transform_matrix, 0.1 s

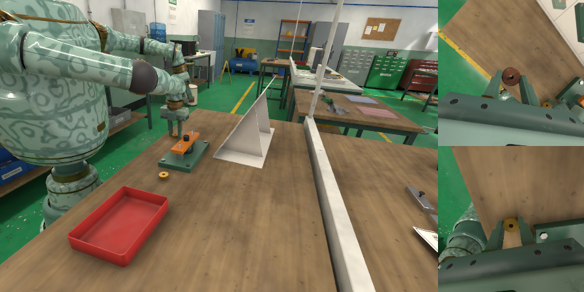R 389 148 20, 0 -1 -100, 97 -23 0, 29. L 438 337 143, 33 8 -94, 25 -97 0, 35. Base. Camera 523 -742 425, 6 89 -46, 100 -4 6
right matrix: 0.234 0.972 -0.005 0.389 0.972 -0.234 -0.009 0.148 -0.010 -0.002 -1.000 0.020; gripper: 0.029
left matrix: 0.911 0.248 0.329 0.438 0.234 -0.969 0.083 0.337 0.339 0.002 -0.941 0.143; gripper: 0.035
base: 0.000 0.000 0.000

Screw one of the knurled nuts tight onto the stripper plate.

right matrix: 0.208 0.978 -0.005 0.390 0.978 -0.208 -0.010 0.148 -0.011 -0.003 -1.000 0.033; gripper: 0.023
left matrix: 0.911 0.248 0.330 0.438 0.234 -0.969 0.083 0.337 0.340 0.002 -0.940 0.144; gripper: 0.025
